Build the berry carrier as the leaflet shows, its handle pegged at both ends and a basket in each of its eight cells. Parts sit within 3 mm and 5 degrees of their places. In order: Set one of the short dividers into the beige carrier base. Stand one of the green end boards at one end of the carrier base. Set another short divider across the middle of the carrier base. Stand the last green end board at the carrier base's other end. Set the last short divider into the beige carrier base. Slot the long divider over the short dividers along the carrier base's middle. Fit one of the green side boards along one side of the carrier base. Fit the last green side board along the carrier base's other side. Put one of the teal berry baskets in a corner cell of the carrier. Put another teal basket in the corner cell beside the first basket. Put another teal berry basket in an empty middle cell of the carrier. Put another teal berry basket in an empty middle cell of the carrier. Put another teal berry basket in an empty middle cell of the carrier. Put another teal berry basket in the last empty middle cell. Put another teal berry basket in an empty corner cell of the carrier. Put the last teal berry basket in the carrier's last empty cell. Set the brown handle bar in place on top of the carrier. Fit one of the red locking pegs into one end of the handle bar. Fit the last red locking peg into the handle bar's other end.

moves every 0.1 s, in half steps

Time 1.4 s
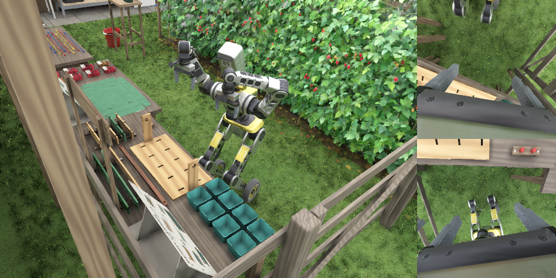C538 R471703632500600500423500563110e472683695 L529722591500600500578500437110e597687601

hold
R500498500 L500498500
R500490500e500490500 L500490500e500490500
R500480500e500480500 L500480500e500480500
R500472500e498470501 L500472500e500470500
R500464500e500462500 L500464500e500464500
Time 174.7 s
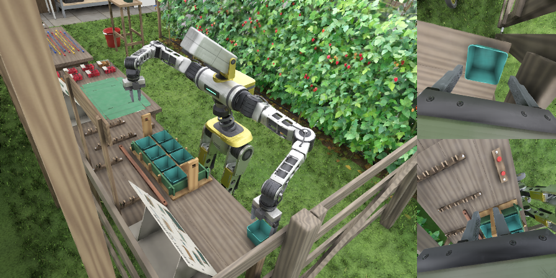C538 R405721615500600500589500545028e426673684 L560757437500600500558500419095e601689495

hold
hold
hold
hold
L501518507
L501534514501500498500
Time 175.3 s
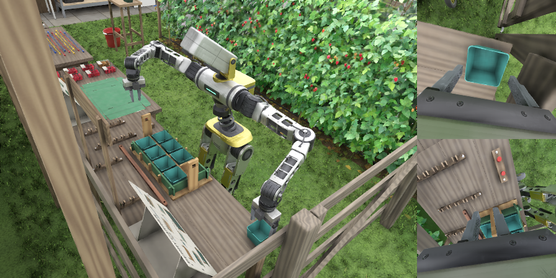C538 R405721615500600500589500545028e426673684 L560760438500600500558500419095e601689495

L501538510
L501532503
L500518500
L500506500
hold
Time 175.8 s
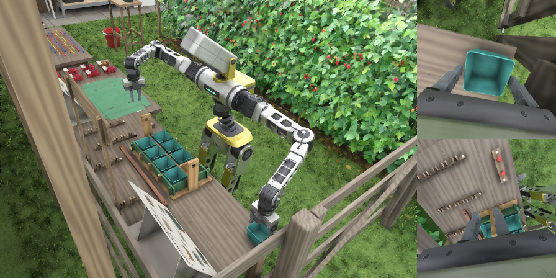C538 R405721615500600500589500545028e426673684 L560765439500600500558500419095e601689494

L500500500500500500497
L500500500500500500496
hold
L500500500500500500497
hold
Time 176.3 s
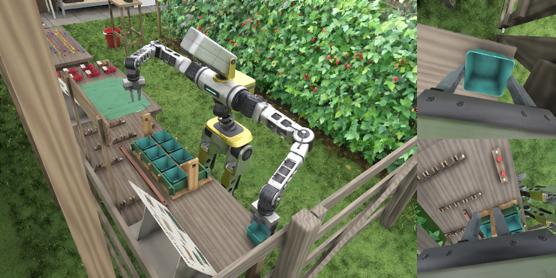C538 R405721615500600500589500545028e426673684 L560765439500600500558500419088e601689494

L500500500500500500497
hold
L500500500500500500497
hold
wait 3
L499480502
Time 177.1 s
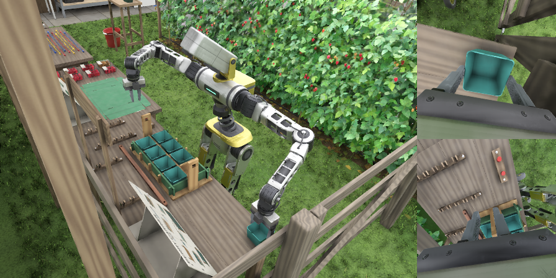C538 R405721615500600500589500545028e426673684 L560765439500600500558500419084e601689494

L494456506
L480436523
L465426542500504500500
L452426556500516500500
L448430563500528500500
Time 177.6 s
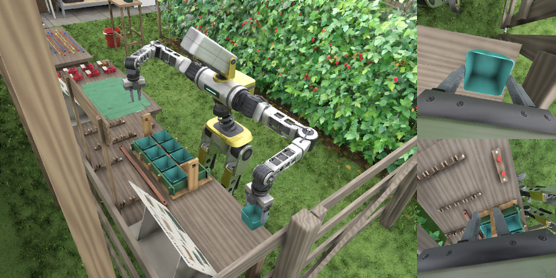C538 R405721615500600500589500545028e426673684 L552747449500600500551500414084e604690498

L445436565500536500500
L445444565503538499500
L447450562503538499500
L448454560502538501500
L450456559500538500500
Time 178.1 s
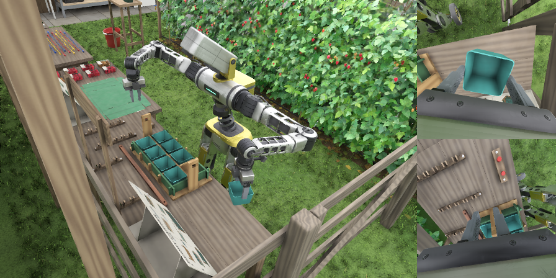C538 R405721615500600500589500545028e426673684 L537732466500600500517500402084e603689496

L450458559500538500500
L450462559502538501500
L451464557502538501500
L452464556500538500500
L450466556500538500500
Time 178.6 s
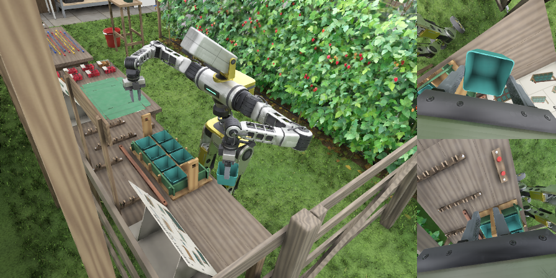C538 R405721615500600500589500545028e426673684 L524721483500600499481499402084e595684490

L449468558502538501500e457464478
L450468559503538499500
L449468561500538500500
L446472563500538500500
L445474565502536501500
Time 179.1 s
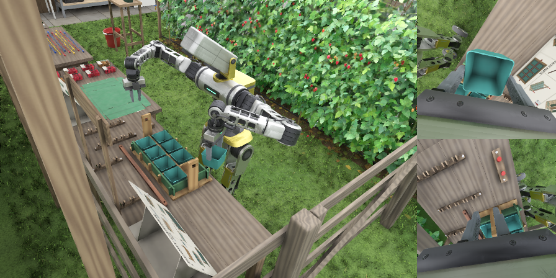C538 R405721615500600500589500545028e426673684 L509712500500600499446500416084e580673484

L443476569502536501500
L438478573502538501500e416452494
L434482575500538500500e409452499
L433496577500532500500e403460505
L436514576502524501500e406472508
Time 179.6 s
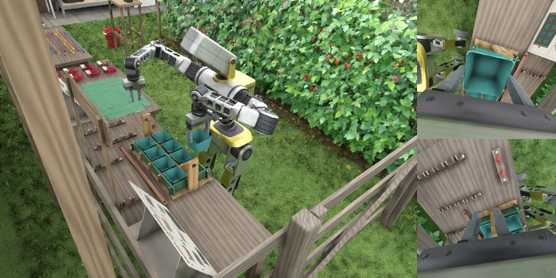C538 R405721615500600500589500545028e426673684 L492709521501600499422500438084e555661483

L452542556502514501500
L471568532
L489590512
L498604503
L500606500e487542490
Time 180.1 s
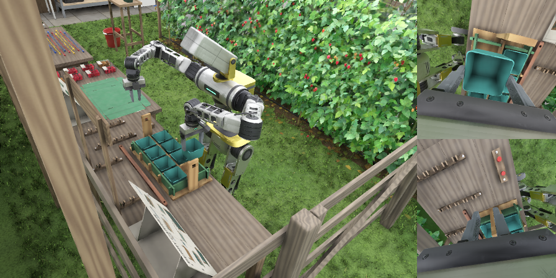C538 R405721615500600500589500546028e426673684 L486732527500600500419500441084e542667482

L501598498e488536493
L501574498
L500550500
L500524500
L500506500
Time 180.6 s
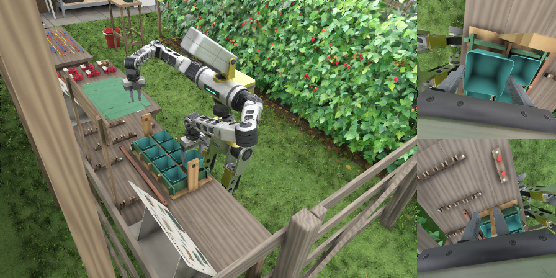C538 R405721615500600500589500545028e426673684 L486746527500600500419500441084e539674481

hold
hold
L499512502
L501528503500498500500
L501542503
L500550500
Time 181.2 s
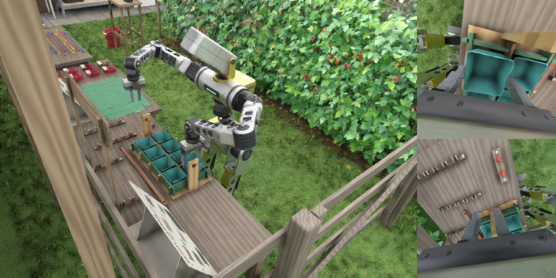C538 R405721615500600500589500545028e426673684 L486753528500600500420500440084e538677481

L500548500
L500540500
L500530500
L500522500
hold
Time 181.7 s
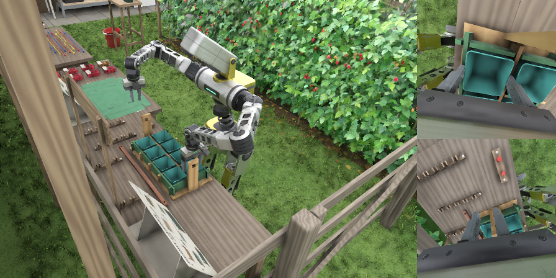C538 R405721615500600500589500545028e426673684 L486762528500600500420500440084e536683481

L500502500
hold
hold
L500500500498500499505
hold
hold
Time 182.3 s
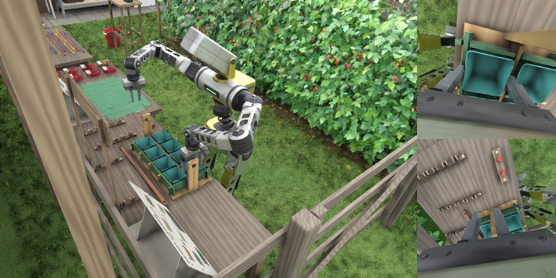C538 R405721615500600500589500545028e426673684 L486762528501600499420500440089e535683481

hold
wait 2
L500484500
L496466500
L478458499e491472504
L455458495502500501497e476472509
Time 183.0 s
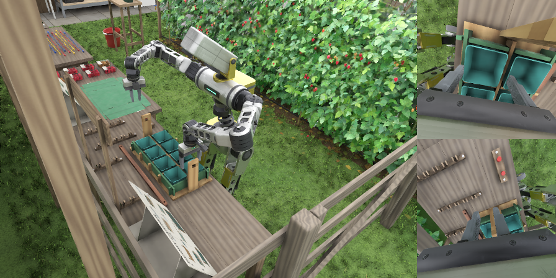C538 R405721615500600500589500546028e426673684 L483755527500600500420500440089e535679481

L428466494
L408478492500502500500
L401488492500502500497
L399496491
L400502489499500502497
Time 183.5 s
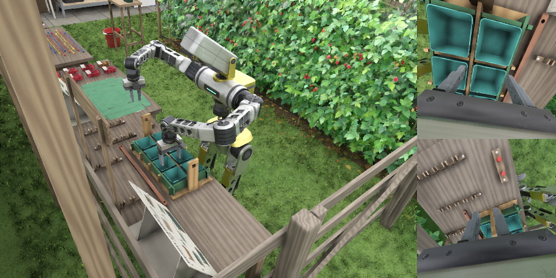C538 R405721615500600500589500545028e426673684 L457751525501600500419501441080e519678488

L399508491e430512543
L400514489499502502497e431514548
L402520490
L411528491502500501497
L422534492
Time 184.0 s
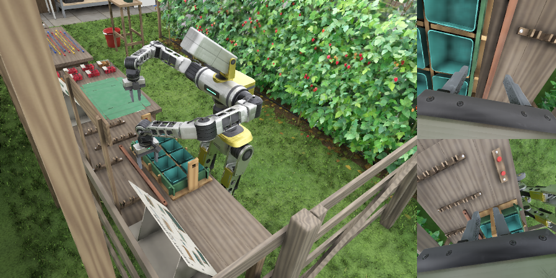C538 R405721615500600500589500545028e426674684 L431756523501600501419501442074e500684502

L448536494499500502497
L472532496
L489520496499500502497
hold
L501502498499500502497
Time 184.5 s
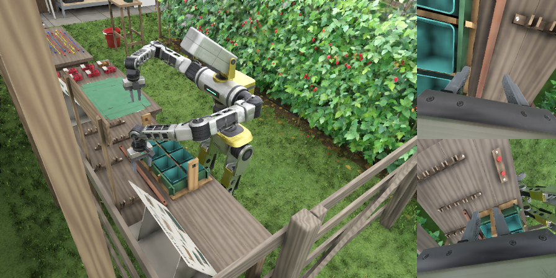C538 R405721615500600500589500546028e426674684 L425762522500600501419501442065e494690509

hold
L500500500498500499497
hold
L500498500500500500497
hold
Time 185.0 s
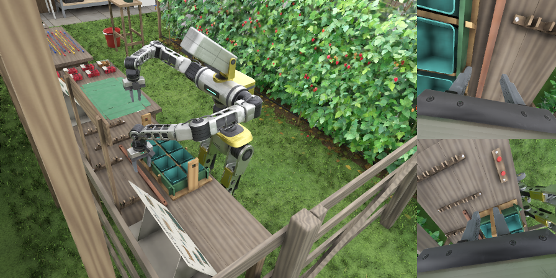C538 R405721615500600500589500545028e426674684 L425761522500600500419500442059e494690509

L500500500500500500497
hold
L500502500500500500497
hold
L500500500500500500497
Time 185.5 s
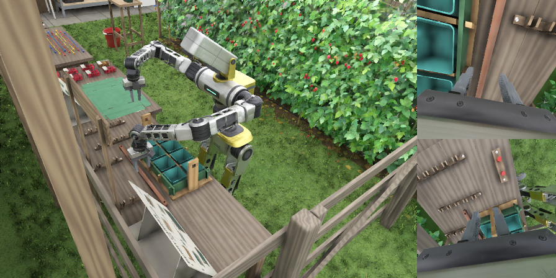C538 R405721615500600500589500545028e426674684 L425762522500600500419500442050e494690509

hold
L500500500500500500497
hold
L500500500500500500497
hold
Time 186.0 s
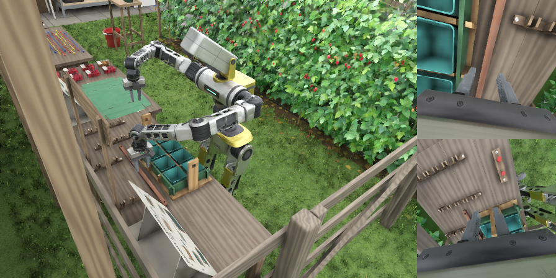C538 R405721615500600500589500545028e426674684 L425762522500600500419500442044e494690509

L500500500500500500497
hold
L500500500500500500497
L500502500500500500486
L501518503
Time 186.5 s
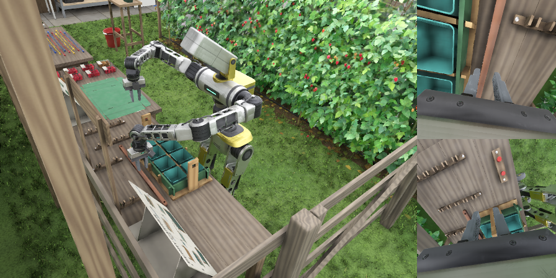C538 R405721615500600500589500545028e426674684 L425762522500600500419500442027e494690509

L502538504
L501552503
L500558500e495528513
L500554500
L500542500
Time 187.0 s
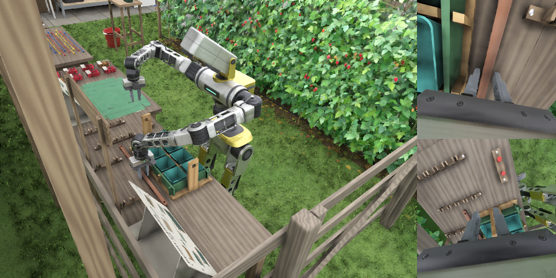C538 R405721615500600500589500545028e426673684 L426776523500600500419500442027e493698512

L500524500
hold
hold
L500500500500500500473
L500500500
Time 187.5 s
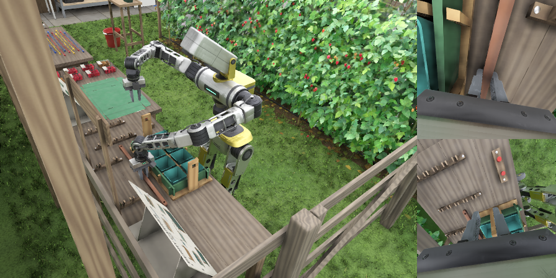C538 R405721615500600500589500545028e426673684 L426778523500600500419500442017e493700513

hold
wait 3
L500484500
L500466500
L500448500
L500438500
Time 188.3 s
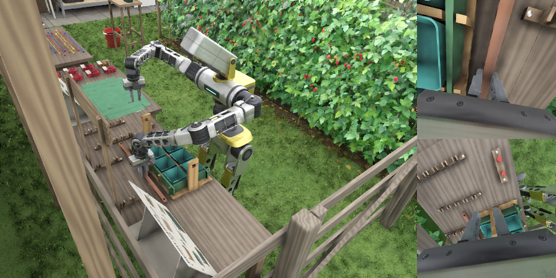C538 R405721615500600500589500545028e426673684 L426772523500600500419500442017e494696511

L503436499e509458484
L510436499e515458478
L531432494500502500500e528456463
L552430490502506501500e546448448
L564432488502508501500
